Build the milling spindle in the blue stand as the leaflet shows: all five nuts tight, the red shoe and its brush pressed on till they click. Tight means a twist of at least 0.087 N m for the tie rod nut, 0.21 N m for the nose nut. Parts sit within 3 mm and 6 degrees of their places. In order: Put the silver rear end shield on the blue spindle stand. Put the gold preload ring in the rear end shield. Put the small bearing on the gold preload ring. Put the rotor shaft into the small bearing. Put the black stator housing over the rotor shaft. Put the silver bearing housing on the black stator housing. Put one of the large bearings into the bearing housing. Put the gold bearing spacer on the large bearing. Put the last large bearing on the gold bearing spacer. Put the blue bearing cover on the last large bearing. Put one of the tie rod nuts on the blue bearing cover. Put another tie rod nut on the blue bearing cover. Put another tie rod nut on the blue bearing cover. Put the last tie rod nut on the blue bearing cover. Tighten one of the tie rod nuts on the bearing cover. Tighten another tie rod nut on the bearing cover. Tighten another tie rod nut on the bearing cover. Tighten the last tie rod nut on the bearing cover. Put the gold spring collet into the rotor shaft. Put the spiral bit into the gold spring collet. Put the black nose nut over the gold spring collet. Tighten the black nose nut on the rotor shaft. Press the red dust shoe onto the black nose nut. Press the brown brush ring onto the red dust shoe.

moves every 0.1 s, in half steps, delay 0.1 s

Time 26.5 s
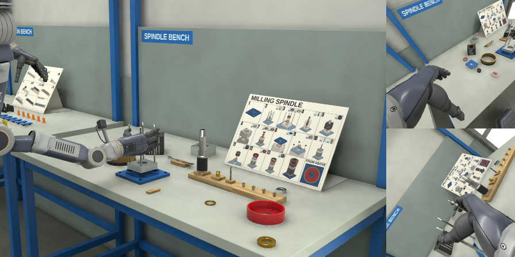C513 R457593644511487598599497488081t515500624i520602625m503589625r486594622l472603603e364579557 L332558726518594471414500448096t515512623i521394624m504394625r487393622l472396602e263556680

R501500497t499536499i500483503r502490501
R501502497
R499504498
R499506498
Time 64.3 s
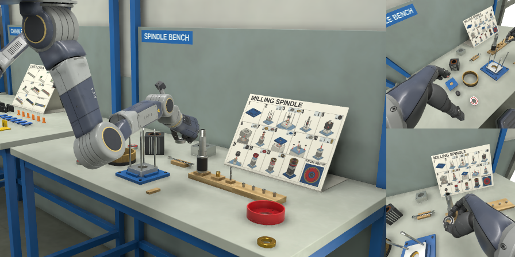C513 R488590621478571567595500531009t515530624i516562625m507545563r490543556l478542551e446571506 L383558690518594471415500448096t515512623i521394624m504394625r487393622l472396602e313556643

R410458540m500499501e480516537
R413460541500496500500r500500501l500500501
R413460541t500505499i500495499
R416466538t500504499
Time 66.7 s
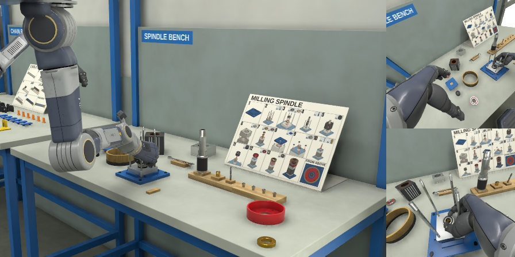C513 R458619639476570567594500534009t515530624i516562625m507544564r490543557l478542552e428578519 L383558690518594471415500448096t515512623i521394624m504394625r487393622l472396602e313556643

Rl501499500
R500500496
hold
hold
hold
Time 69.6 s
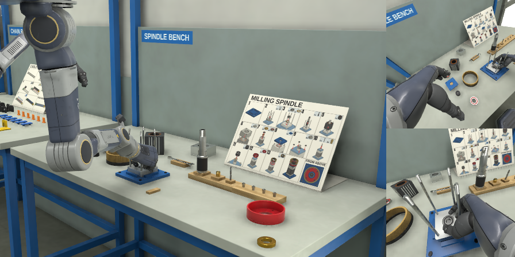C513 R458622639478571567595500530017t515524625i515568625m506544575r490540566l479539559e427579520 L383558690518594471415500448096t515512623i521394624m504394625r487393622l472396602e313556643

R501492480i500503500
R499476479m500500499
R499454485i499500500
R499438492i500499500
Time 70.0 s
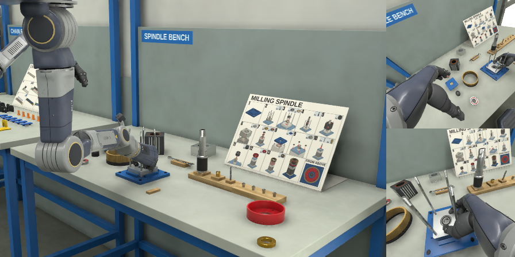C513 R458618636479571567595500530019t515524625i515571625m506544575r490540566l479539560e415579520 L383558690518594471415500448096t515512623i521394624m504394625r487393622l472396602e313556643

R498428494
R499424496i500499500
R500422496e550498492
R500420496e563496496
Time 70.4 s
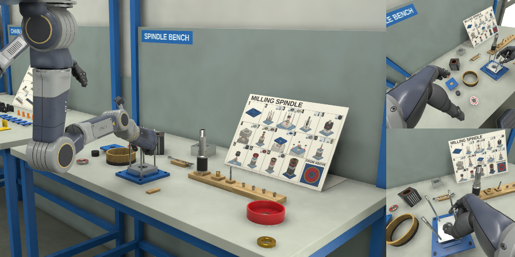C513 R458603636479571567595500530018t515524625i515570626m507544574r490540566l479539560e419579519 L383558690518594471415500448096t515512623i521394624m504394625r487393622l472396602e313556643

R499422498
R497432499
R499448498
R499468498
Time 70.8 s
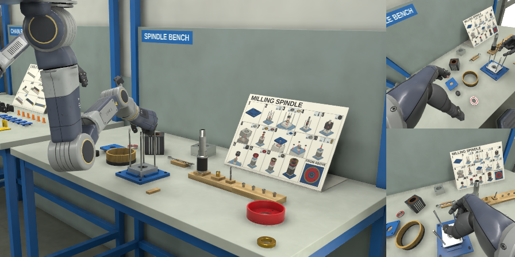C513 R458588636479571567595500530018t515524625i515570626m507544574r490540566l479539560e429578519 L383558690518594471415500448096t515512623i521394624m504394625r487393622l472396602e313556643

R499486498
R500496496
hold
hold
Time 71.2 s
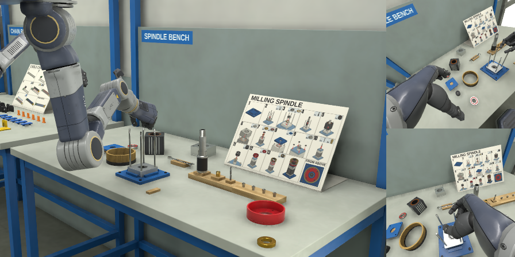C513 R458584636479571567595500530018t515524625i515570626m507544574r490540566l479539560e433577520 L383558690518594471415500448096t515512623i521394624m504394625r487393622l472396602e313556643

Rt500499500i500502500
Rt500492502i501511502m499501510
Rt500479502i503522502m498513534
Rt500470499i506530499m497540547
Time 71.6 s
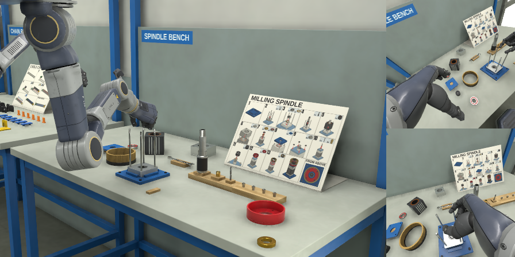C513 R458584636478571567595500530026t515519626i515577627m506544580r490540566l479539560e433577520 L383558690518594471415500448096t515512623i521394624m504394625r487393622l472396602e313556643

Rt500472497i504524497m500559538
Ri506515497m502544518
Rm502525502
Rm501510499
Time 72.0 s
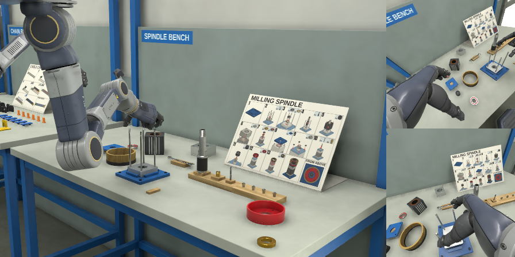C513 R458584636478571567595500530096t515489623i522605625m506598626r490540566l479539560e433577520 L383558690518594471415500448096t515512623i521394624m504394625r487393622l472396602e313556643

hold
R501498497t500506501i500495501m500497500
R514498497495496498500t500516501i500486501m500487500
R531498497489492493500t500517501i500485501
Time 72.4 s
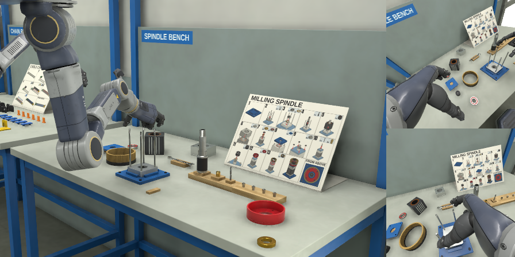C513 R459584636478572566595500531090t515494624i524600625m506600625r490540566l479539560e435577520 L383558690518594471415500448096t515512623i521394624m504394625r487393622l472396602e313556643

R551494498482488487500t500514500i500488500m500488500
R566494499477484485500t500514500i500488500m500488500
R578492498471480481500t500515500i500488500m500488500e613446522
R587492499466476478500t500514500i500488500m500488500
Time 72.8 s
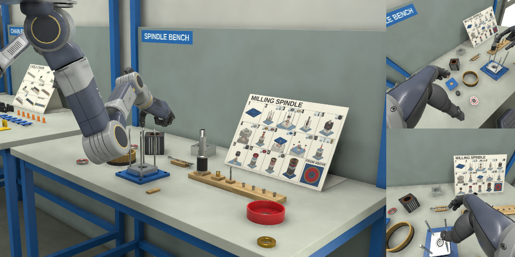C513 R470584635479582553591496541059t515511624i524585625m506586625r490540566l479539560e449572522 L383558690518594471415500448096t515512623i521394624m504394625r487393622l472396602e313556643

R592490500464476479500t500505500i500489500m500488500
R592490500464476479500t500502500i500495500m500495500
R589490499466476478500t500501500i500496500m500495500
R587490499468476478500t500502500i500498500
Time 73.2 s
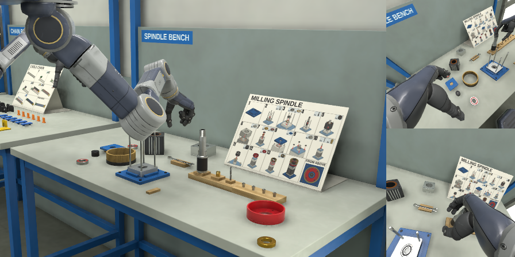C513 R491583635487596526581496558039t515520624i524573625m506574625r490540566l479539560e470557528 L383558690518594471415500448096t515512623i521394624m504394625r487393622l472396602e313556643

R577492499471480481500t500501500m500499500e544436533
R563494498477484483500m500499500
R546496498482488487500t501503500i500498500m500498500
R532498499488492492500t500501500i501500500m500499500
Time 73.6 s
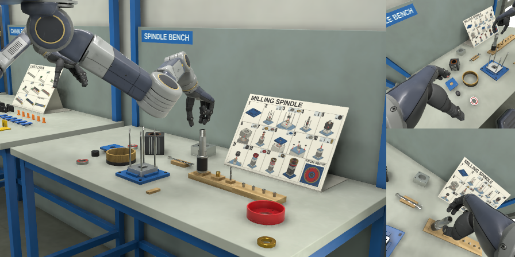C513 R507582634497600504572499570036t515521624i524571625m506572625r490540566l479539560e480544535 L383558690518594471415500448096t515512623i521394624m504394625r487393622l472396602e313556643

R518498497493496494500i500501500
Ri500501500
R499498496500500500500
hold
R499500498
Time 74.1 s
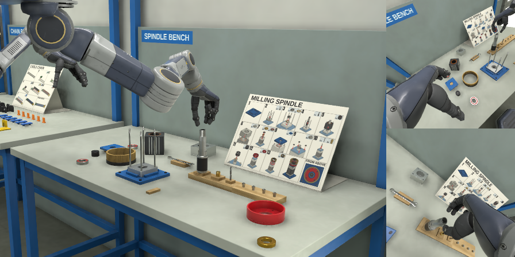C513 R510582634500600500570500572034t515522624i524572625m506571625r490540566l479539560e482541537 L383558690518594471415500448096t515512623i521394624m504394625r487393622l472396602e313556643

R501516497
R500536496
R498546494
R499544496
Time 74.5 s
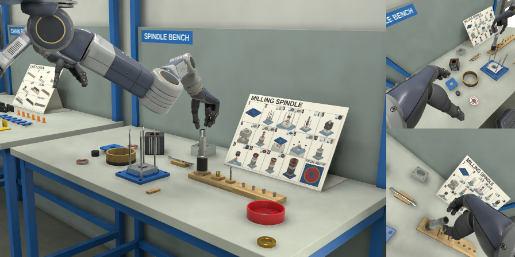C513 R510587634500600500570500572034t515522624i524572625m506571625r490540566l479539560e480544537 L383558690518594471415500448096t515512623i521394624m504394625r487393622l472396602e313556643

R499536496e494508500
R499528498
R499516498
hold
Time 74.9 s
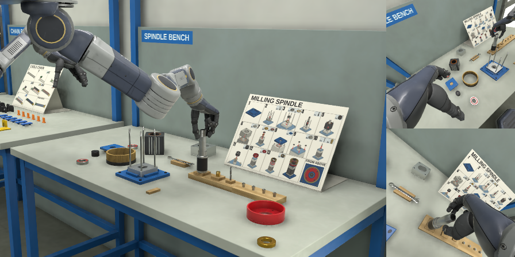C513 R510594634500600500570500572034t515522624i524572625m506571625r490540566l479539560e479546537 L383558690518594471415500448096t515512623i521394624m504394625r487393622l472396602e313556643

hold
R499498496t500502500i500497500m500498500
Rt500505500i500495500m500495500
Ri500495500
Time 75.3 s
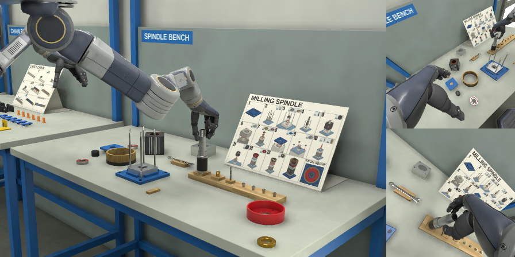C513 R510595634500600500570500572032t515523624i524570625m506570625r490540566l479539560e479546537 L383558690518594471415500448096t515512623i521394624m504394625r487393622l472396602e313556643

Rt500504500i500495500m500495500
Rt500504500i500495500m500495500
Ri500495500m500495500
Rt500504500i500494500m500495500
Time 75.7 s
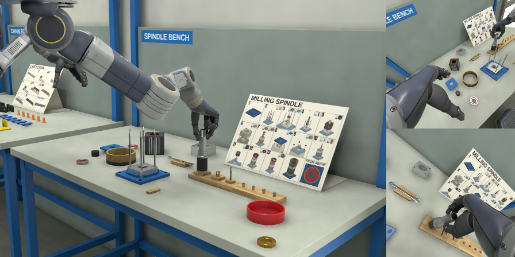C513 R510595634500600500570500572021t515528624i524564626m506564625r490540566l479539560e479546536 L383558690518594471415500448096t515512623i521394624m504394625r487393622l472396602e313556643

Rt500503499i500498499m500499499
Rt501515495i499494497m500495497r500501498l500501498
Rt503526491i498489496m500490495r500500497l500500497
Rt503528489i497486495m500487494l501500497
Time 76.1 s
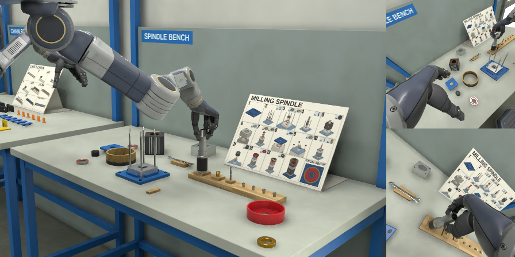C513 R510595634500600500570500572017t515531624i524562625m506563625r490540564l479539558e478546537 L383558690518594471415500448096t515512623i521394624m504394625r487393622l472396602e313556643

Ri497485495m500486494r500500497l501500497
Rr500500497
Rl500500498
Rm499486494r500500497l500500498
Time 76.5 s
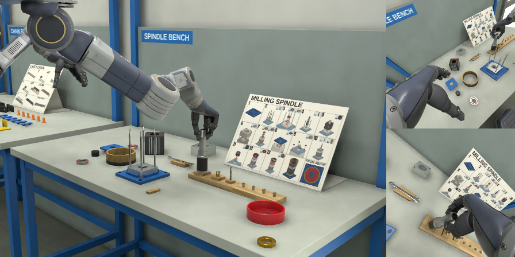C513 R510595634500600500570500572016t515531624i524562625m507563625r491540560l479539554e478546536 L383558690518594471415500448096t515512623i521394624m504394625r487393622l472396602e313556643

hold
Rr500501497l500501498
hold
R499484498
R499466498r499501499l500501499
R499448498
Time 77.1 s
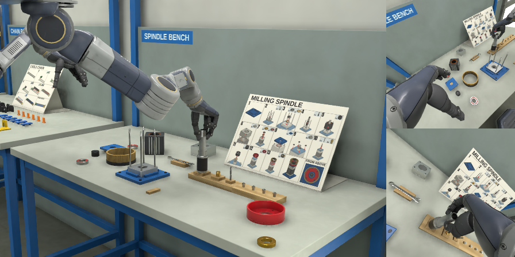C513 R510594634500600499570501572016t515531624i524562625m506563625r491541558l479540552e479545537 L383558690518594471415500448096t515512623i521394624m504394625r487393622l472396602e313556643

R499436496
R499436496t503527489r500501499l500501499
R499444498e515476505
R497464499e511482507
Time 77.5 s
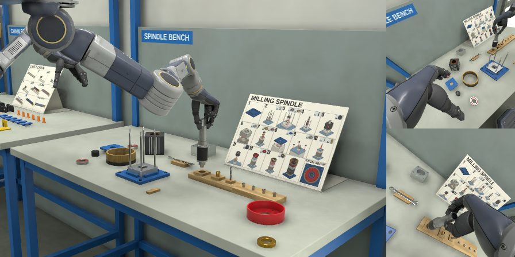C513 R510584634500600500570500572016t515531624i524562625m506563625r490541557l478541552e481542536 L383558690518594471415500448096t515512623i521394624m504394625r487393622l472396602e313556643

Re504490505
hold
hold
hold
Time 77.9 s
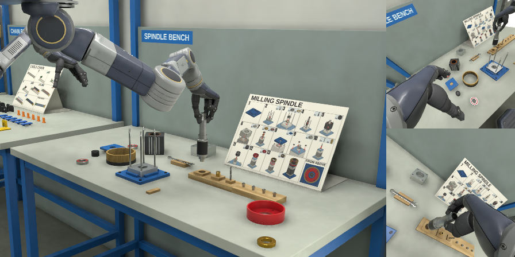C513 R510580634500600500570500572016t515531624i524562625m506563625r490542556l478542551e482540537 L383558690518594471415500448096t515512623i521394624m504394625r487393622l472396602e313556643

hold
hold
R497492497
hold
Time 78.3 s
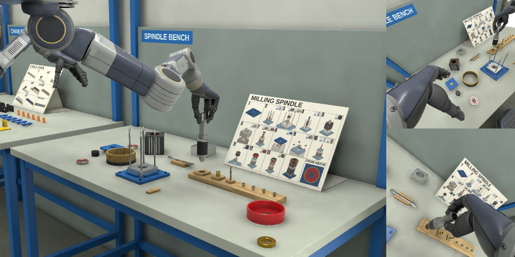C513 R510580634500600500570500572016t515531624i524562625m506563625r490542556l478542551e482540537 L383558690518594471415500448096t515512623i521394624m504394625r487393622l472396602e313556643

hold
R476494492
R450498487
R427502481
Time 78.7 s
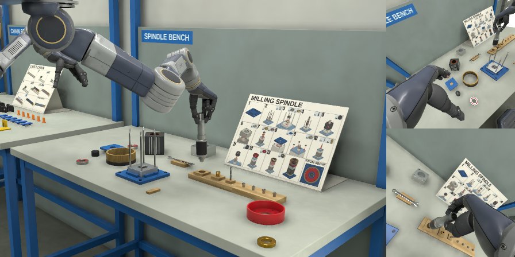C513 R507580633500600500570500572016t515531624i524562625m506563625r490542556l478542551e482541536 L383558690518594471415500448096t515512623i521394624m504394625r487393622l472396602e313556643

R412502477e488524485
R406504477e487522488
R405506476e485524493
R408504477e484524497
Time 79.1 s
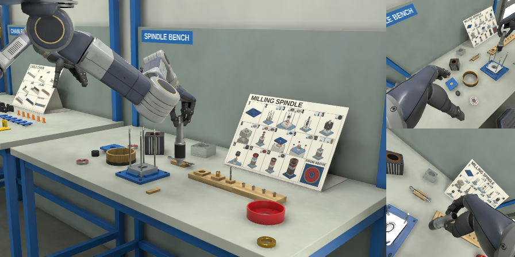C513 R486582628500600500570499572016t515531624i524562625m506563625r490542556l478542551e477548532 L383558690518594471415500448096t515512623i521394624m504394625r487393622l472396602e313556643

R414504481e484520504
R429500499e488510519
R442498517e492502535
R452496531e494496547
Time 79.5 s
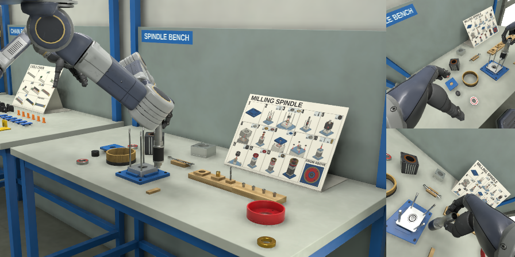C513 R470584628500600500570500572016t515531624i524562625m506563625r490542556l478542551e474552536 L383558690518594471415500448096t515512623i521394624m504394625r487393622l472396602e313556643

R456496536e494492551
R458496537e493490550
R460496536e490490548
R466500528e489494540
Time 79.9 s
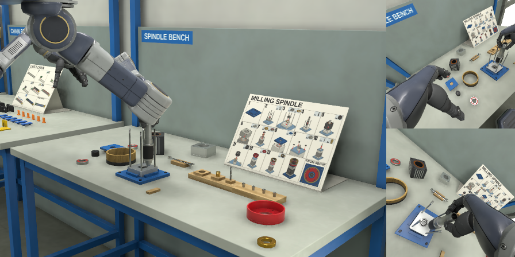C513 R461585637500600499570500572016t515531624i524562625m506563625r490542556l478542551e472550546 L383558690518594471415500448096t515512623i521394624m504394625r487393622l472396602e313556643

R474502521e491498527
R486500509e495498515
Re500498504
R500494496
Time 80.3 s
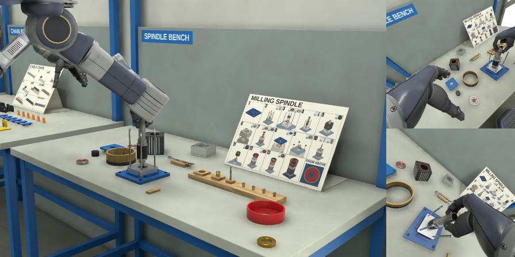C513 R457586641500600500570500572016t515531624i524562625m506563625r490542556l478542551e471550550 L383558690518594471415500448096t515512623i521394624m504394625r487393622l472396602e313556643

hold
hold
hold
R499496498
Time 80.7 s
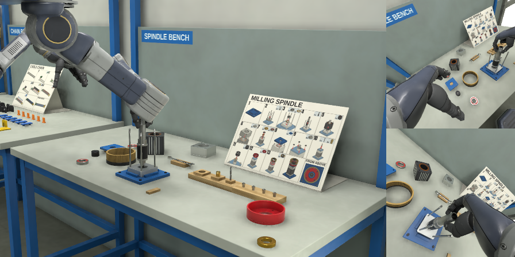C513 R457586640500600500570500572016t515531624i524562625m506563625r490542556l478542551e471550550 L383558690518594471415500448096t515512623i521394624m504394625r487393622l472396602e313556643

R499498498
R499502498
R499504496
R499504496t502526490m499485493r500501499
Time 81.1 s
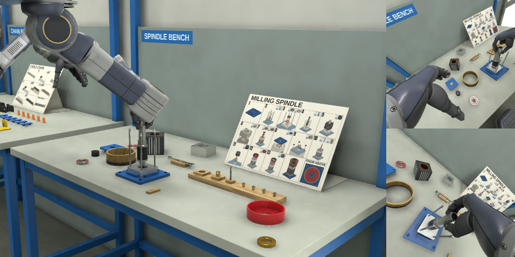C513 R457588641500600500570500572016t515531624i524562625m506563625r490542556l478542551e470551550 L383558690518594471415500448096t515512623i521394624m504394625r487393622l472396602e313556643

R500504496
R500508496
R499512496
hold
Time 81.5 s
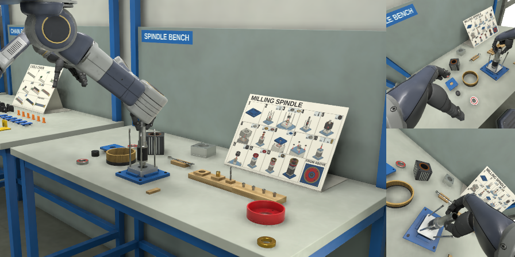C513 R457588641501600501570499572016t515531624i524562625m506562625r490543556l478542551e470551550 L382558690518594471415500448096t515512623i521394624m504394625r487393622l472396602e313556643

hold
hold
R500504496
R500496494
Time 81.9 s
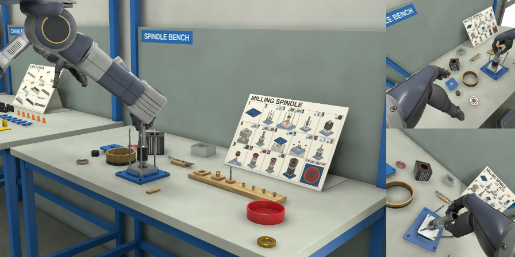C513 R457588641500600500570499572016t515531624i524562625m506562625r490543556l478542551e470551550 L383558690518594471415500448096t515512623i521394624m504394625r487393622l472396602e313556643

R500490496
R499484496
R499484496
hold
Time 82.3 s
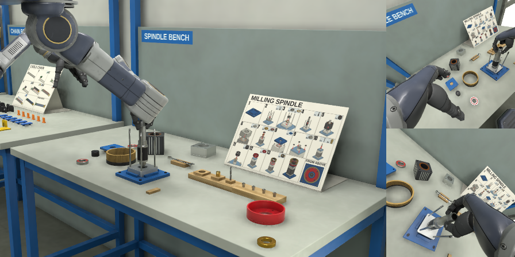C513 R457587641500600500570500572016t515531624i524562625m506562625r490543556l478542551e470551550 L383558690518594471415500448096t515512623i521394624m504394625r487393622l472396602e313556643

hold
hold
hold
hold
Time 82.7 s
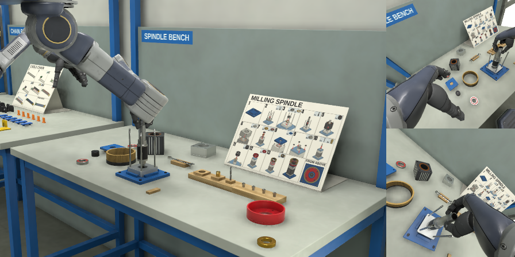C513 R457587641500600500570500572016t515531624i524562625m506562625r490543556l478542551e470551550 L383558690518594471415500448096t515512623i521394624m504394625r487393622l472396602e313556643

R501494497
hold
hold
hold
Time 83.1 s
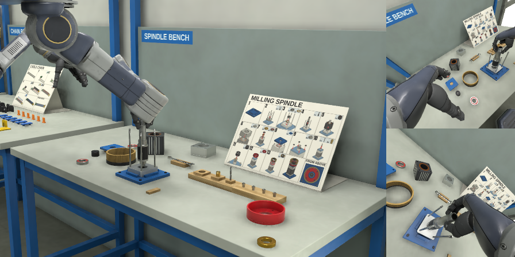C513 R457587641500600500570500572016t515531624i524562625m506562625r490543556l478542551e470551550 L383558690518594471415500448096t515512623i521394624m504394625r487393622l472396602e313556643

hold
R500494494
R500498494
R500502496e503498497
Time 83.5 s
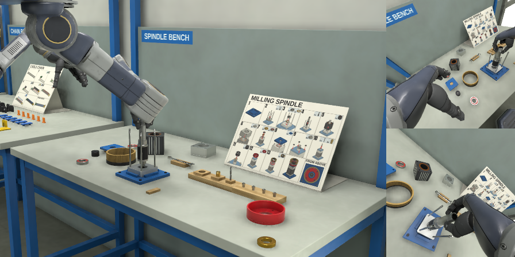C513 R457587640500600500570500572016t515531624i524562625m506562625r490543556l478542551e470551550 L383558690518594471415500448096t515512623i521394624m504394625r487393622l472396602e313556643

R500504496e504498499
R500504496e501500497
R499504496e499502498
R499504498e500500500
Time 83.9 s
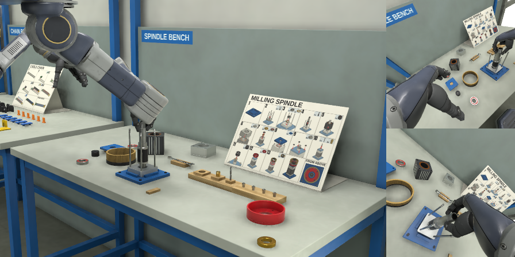C513 R457590640500600500570500572016t515531624i524562625m506562625r490543556l478542551e470551549 L383558690518594471415500448096t515512623i521394624m504394625r487393622l472396602e313556643

hold
hold
hold
R500500496t501514496i499493498m500492497
Rt500501500i500499500m500499500
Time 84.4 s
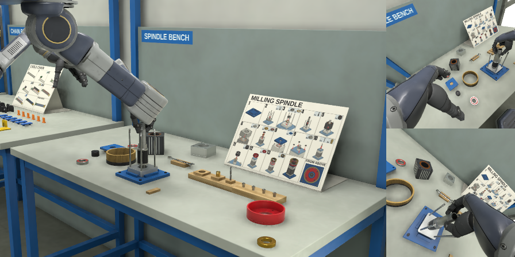C513 R457590641500600500570500572017t515531624i524562625m506562625r490543556l478542551e470552549 L383558690518594471415500448096t515512623i521394624m504394625r487393622l472396602e313556643

R499498496t500499500i500502500m500502500
Rt500498500i500503500m500503500
Rt500497500i500504500m500504500
Rt500493500i500507500m500507500r500499502l500499501
